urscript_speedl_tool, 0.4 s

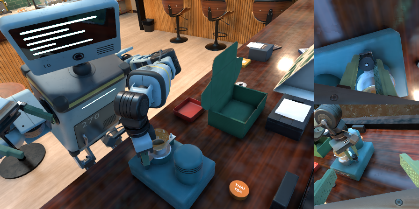R -347 328 365, 89 42 -15, -19 7 -98, 110. L -102 516 417, 0 100 -1, -32 1 95, 26. Base. Camera 650, -7 60 80, 99 12 0

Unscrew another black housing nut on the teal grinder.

speedl(in_tool([0.000, 0.000, 0.000, 0.00, 0.00, 0.00]), a=5) # right
rq_move(0) # right
speedl(in_tool([0.000, -0.001, -0.002, 0.00, 0.01, -2.03]), a=5) # left
rq_move(209) # left
set_base([0.000, 0.000, 0.000])
